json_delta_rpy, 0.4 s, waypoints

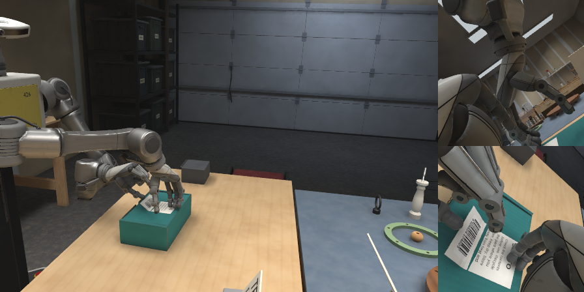R 722 -87 110, 11 -25 -96, 25 95 -22, 72, tips 12 7 134, 25 96 135, 6 94 136, -12 95 131. L 640 -48 133, 79 1 -61, -61 0 -79, 21, tips 14 -24 134, 16 -77 136, 7 -47 79, -11 -44 71. Base. Camera 1092 -969 601, -21 93 -29, 97 23 4

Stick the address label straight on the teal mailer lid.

{"right": {"position": {"x": -0.2, "y": -2.9, "z": -7.4}, "rotation": {"roll": -1.4, "pitch": 0.3, "yaw": -0.1}, "thumb": {"thumb_x": 0.0, "thumb_y": 0.1, "thumb_z": 0.0}, "index": {"index_x": -0.1, "index_y": -1.7, "index_z": 0.0}, "middle": {"middle_x": -0.1, "middle_y": -0.2, "middle_z": 0.0}, "ring": {"ring_x": 0.0, "ring_y": 0.2, "ring_z": 0.0}}, "left": {"position": {"x": -10.3, "y": -0.2, "z": 0.5}, "rotation": {"roll": 0.1, "pitch": 0.1, "yaw": 0.1}, "grip": 0.20, "thumb": {"thumb_x": 0.3, "thumb_y": -0.2, "thumb_z": 0.1}, "index": {"index_x": -0.1, "index_y": 0.3, "index_z": 0.0}, "middle": {"middle_x": -0.1, "middle_y": 0.1, "middle_z": -0.5}, "ring": {"ring_x": 0.0, "ring_y": 0.0, "ring_z": -0.7}}, "base": {"forward": 0.1, "left": 0.1, "turn_left": 0.0}}
